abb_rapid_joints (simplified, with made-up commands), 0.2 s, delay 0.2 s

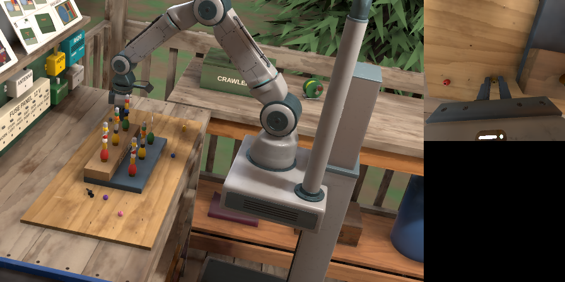R joints 4 38 2 100 -2 43 -21, 587 -20 27, 0 0 -100, -35 94 0, 18. Torso joints 518. Base. Camera 0 1448 865, 16 -86 -48, -96 -25 14
MoveAbsJ [3.9,38.2,2.3,99.5,-2.0,42.5,-20.8], v10, fine, tool0;
g_MoveTo 17.8;
Set_torso [518.0];
Set_base [0.0,0.0,0.0];

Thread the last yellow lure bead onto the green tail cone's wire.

MoveAbsJ [3.9,37.2,2.4,99.7,-2.0,43.3,-20.8], v20, fine, tool0;
g_MoveTo 0.0;
